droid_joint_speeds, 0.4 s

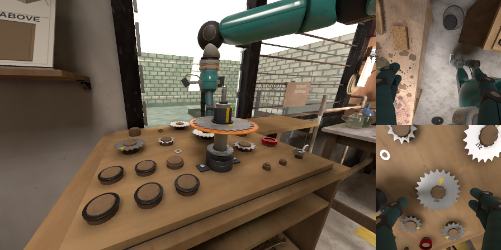R joints 102 82 -78 103 96 -82 78, 511 -310 81, 3 -2 -100, 83 -55 3, 109, tips 0 -64 146, 12 63 147, -12 62 147. L joints 59 137 -7 111 -39 102 -63, 301 367 361, 0 0 -100, 0 -100 0, 126, tips 0 75 145, 12 -74 147, -12 -74 147. Torso joints 405. Base. Head -30 16. Camera 180 -47 180, 83 -48 -27, -50 -87 0

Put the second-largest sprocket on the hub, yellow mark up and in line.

[-0.01, -0.01, 0.00, -0.01, -0.01, 0.01, -0.01, 0.13, 0.000, 0.000, 0.000, 0.000, 0.000, 0.000, 0.000, 0.000, 0.000, 0.00, 0.00, 0.00, 0.00, 0.00, 0.00, 0.00, 0.00, 0.000, 0.000, 0.000, 0.000, 0.000, 0.000, 0.000, 0.000, 0.000, 0.000, 0.000, 0.000, 0.000, 0.00, 0.00]
